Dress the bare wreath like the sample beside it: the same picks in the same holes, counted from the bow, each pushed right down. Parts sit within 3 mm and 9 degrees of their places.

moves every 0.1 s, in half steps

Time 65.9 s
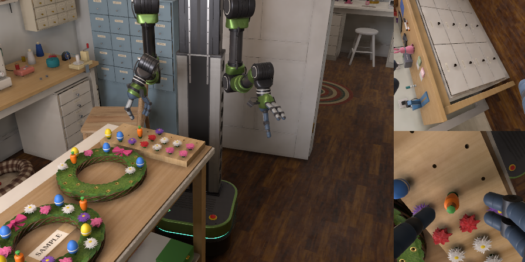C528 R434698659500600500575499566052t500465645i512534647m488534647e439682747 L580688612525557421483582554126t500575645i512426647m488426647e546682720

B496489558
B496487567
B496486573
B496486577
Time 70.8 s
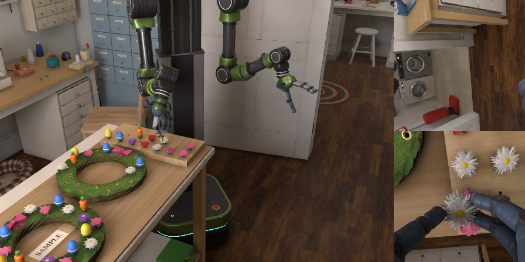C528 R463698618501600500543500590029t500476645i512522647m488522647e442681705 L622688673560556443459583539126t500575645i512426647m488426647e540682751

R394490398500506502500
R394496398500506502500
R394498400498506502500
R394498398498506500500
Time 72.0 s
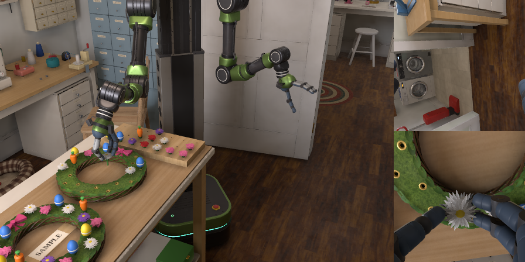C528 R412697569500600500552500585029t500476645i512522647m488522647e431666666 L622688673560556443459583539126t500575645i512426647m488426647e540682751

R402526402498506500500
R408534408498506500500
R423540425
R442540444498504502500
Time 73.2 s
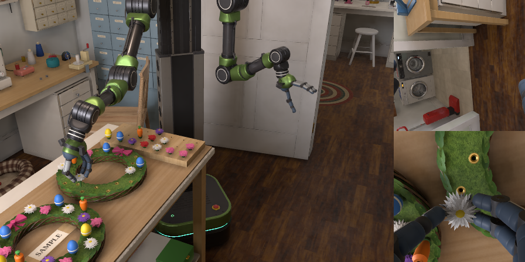C528 R392707550500600500555501583029t500476645i512522647m488522647e421650649 L621688673560556443459583539126t500575645i512426647m488426647e540682752

R502552506
R502554504
R502550504500500500500
R502542504
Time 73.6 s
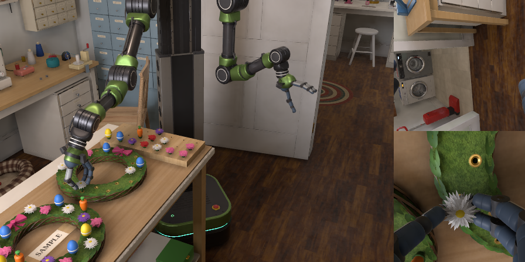C528 R392716550501600500555500583029t500476645i512522647m488522647e421649649 L621688673560556443459583539126t500575645i512426647m488426647e540682752

R502528504
hold
hold
hold
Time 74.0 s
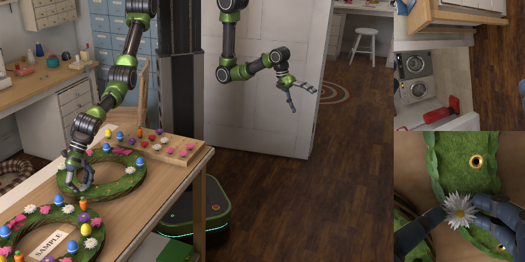C528 R393718550500600500555500583029t500476645i512522647m488522646e421649648 L622688673560556443459583539126t500575645i512426647m488426647e540682752

hold
R500498502t500509498i500492498m500492498
R500494502t500503499i500497499m500497499
R500482502t500499500i500501500m500501500
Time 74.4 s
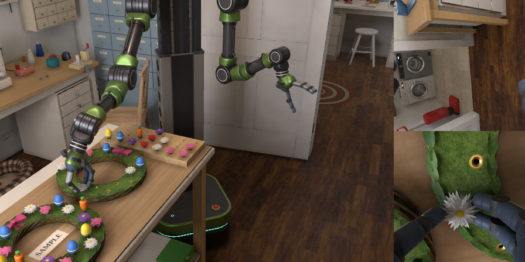C528 R393718550500600500555500583030t500475645i512523647m488522646e421649648 L622688673560556443459583539126t500575645i512426647m488426647e540682752

R500468502t500498500i500502500m500502500
R500450502t500497500i500503500m500503500
R504440506t500496500i500504500m500504500
R519440519500502500500t500491500i500509500m500510500
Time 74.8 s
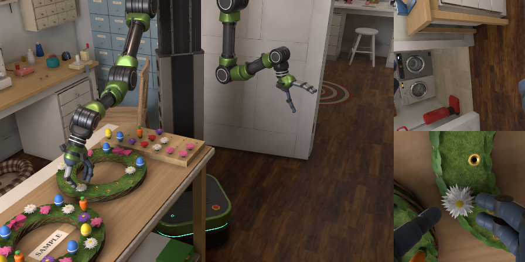C528 R393711550500600500555500583038t500471645i512527647m488526647e421650649 L621688673560556443459583539126t500575645i512426647m488426647e540682752

R541446536t500493500
R568458555502504502500i500506500
R591468574502504500500
R605476586502506500500
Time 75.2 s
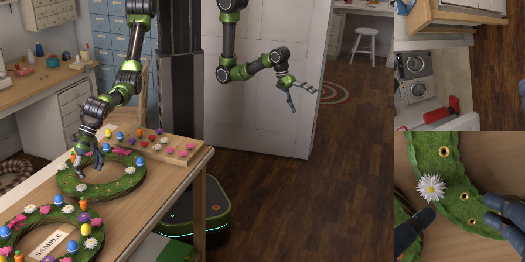C528 R403705558500600500557500582051t500465645i512533647m488534647e426657656 L621688673560556443459583539126t500575645i512426647m488426647e540682752

R612484593500506500500
R616490595500506500500
R616494595500506500500
R616496595502506500500
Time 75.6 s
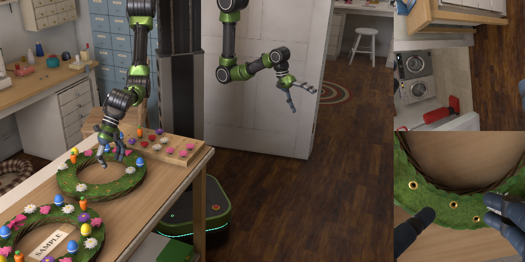C528 R421703571500600499560501580052t500465645i512534647m488534647e434668668 L622688673560556443459583539126t500575645i512426647m488426647e540682752

R614498595502506500500
R616500595502506500500
R616500595500506498500
R616500595500506498500
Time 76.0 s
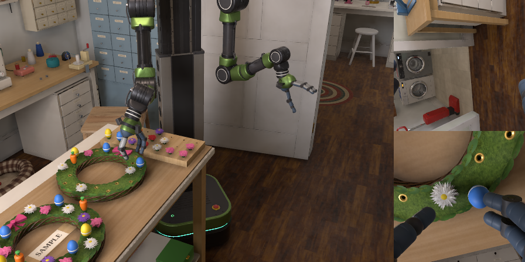C528 R439703585499600500562501578052t500465645i512534647m488534647e440674680 L622688673560556443459583539126t500575645i512426647m488426647e540682752

R614498595500506498500
R614498595502506500500
R614498593502506500500
R614500593502506500500
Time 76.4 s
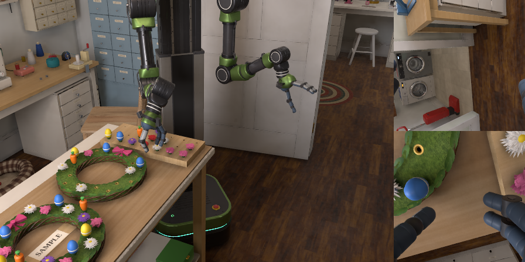C528 R457703599499600500565501576052t500465645i512534647m488534647e445677690 L622688673560556443459583539126t500575645i512426647m488426647e540682751

R614500595502506498500
R614500595500506498500
R612502595500506498500
R612504593500506500500
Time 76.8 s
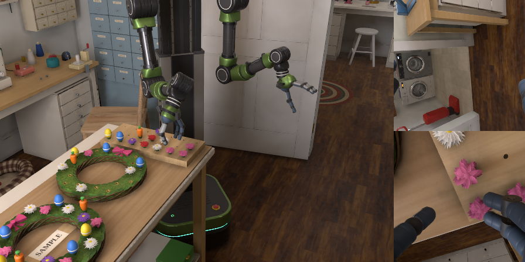C528 R475703613500600499567501574052t500465645i512534647m488534647e448679697 L622688673560556443459583539126t500575645i512426647m488426647e540682751

R609508590502506500500
R595508578
R576510563502504498500
R546506540
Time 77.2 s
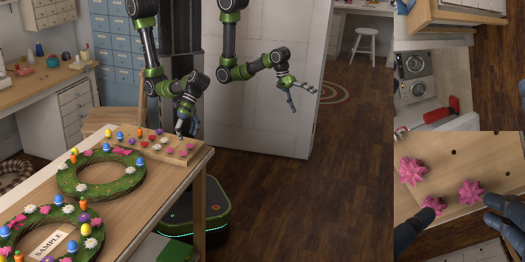C528 R490705625499600500569500572052t500465645i512534647m488534647e451679700 L622688673560556443459583539126t500575645i512426647m488426647e540682751

R523504523
hold
hold
R500500502500500500500
hold
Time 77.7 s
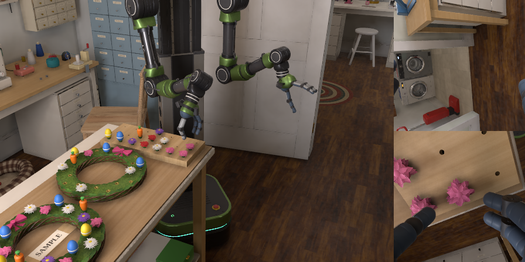C528 R492705627500600500569500572052t500465645i512534647m488534647e451679701 L622688673560556443459583539126t500575645i512426647m488426647e540682751

hold
R498530500t500504501i500496500m500496500
R496560500i500495500m500495500
R494578500t500505500i500495500m500495500
